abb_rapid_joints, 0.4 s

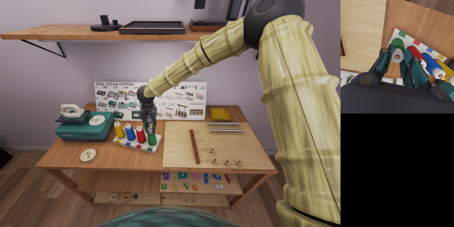R joints 124 1 48 102 -54 -50 74, 646 154 173, -1 0 -100, 1 100 0, 27. Torso joints 706. Base. Camera 134 5 742, 75 5 -66, 6 -100 0
MoveAbsJ [123.5,1.0,48.0,101.5,-54.4,-49.5,74.4], vmax, fine, tool0;
g_MoveTo 26.6;
Set_torso [705.9];
Set_base [0.0,0.0,0.0];

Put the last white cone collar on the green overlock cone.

MoveAbsJ [123.0,0.4,47.3,101.4,-54.7,-48.5,74.6], vmax, fine, tool0;
g_MoveTo 45.8;
Set_base [0.0,0.1,0.0];
